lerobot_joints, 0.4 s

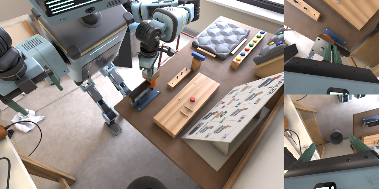R joints 38 132 24 112 -39 97 -147, 340 -344 362, 0 0 -100, 0 100 0, 110. L joints 133 24 -81 111 105 -99 -70, 416 57 190, -1 0 -100, 35 -94 0, 7. Torso joints 346. Base. Camera 787 -312 768, -45 37 -82, 71 69 -8
{"right_j1.pos": 37.8, "right_j2.pos": 131.9, "right_j3.pos": 24.2, "right_j4.pos": 112.5, "right_j5.pos": -39.3, "right_j6.pos": 96.9, "right_j7.pos": -147.2, "right_grip.pos": 100, "left_j1.pos": 132.7, "left_j2.pos": 23.8, "left_j3.pos": -81.1, "left_j4.pos": 111.0, "left_j5.pos": 105.1, "left_j6.pos": -98.6, "left_j7.pos": -70.4, "left_grip.pos": 6, "t1.pos": 345.7, "forward.pos": 0.0, "left.pos": 0.0, "turn_left.pos": 0.0}

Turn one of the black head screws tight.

{"right_j1.pos": 37.7, "right_j2.pos": 131.7, "right_j3.pos": 24.0, "right_j4.pos": 112.9, "right_j5.pos": -39.5, "right_j6.pos": 96.6, "right_j7.pos": -147.0, "right_grip.pos": 100, "left_j1.pos": 129.9, "left_j2.pos": 23.4, "left_j3.pos": -78.5, "left_j4.pos": 111.0, "left_j5.pos": 103.6, "left_j6.pos": -100.8, "left_j7.pos": -119.7, "left_grip.pos": 0, "t1.pos": 348.5, "forward.pos": -0.1, "left.pos": 0.1, "turn_left.pos": 0.0}
